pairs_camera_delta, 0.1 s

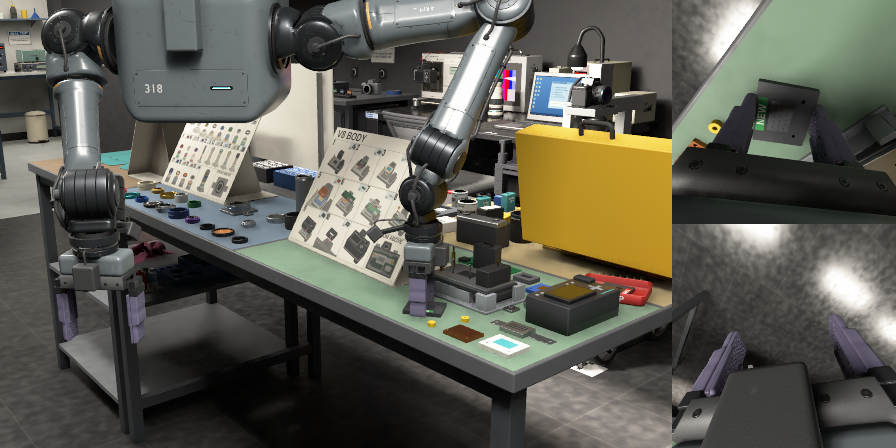R -344 159 1131, 2 97 26, -99 -2 15, 94. L 158 145 1398, 2 97 25, 32 -25 92, 57. Base. Camera 1393, -2 -97 -26

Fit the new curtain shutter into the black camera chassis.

R: position x=+0 y=+0 z=+0 | L: position x=+0 y=-11 z=-3 rotation rx=+0.0 ry=-0.3 rz=-0.1 grip=-10 | base forward=+0 left=+0 turn_left=+0.0
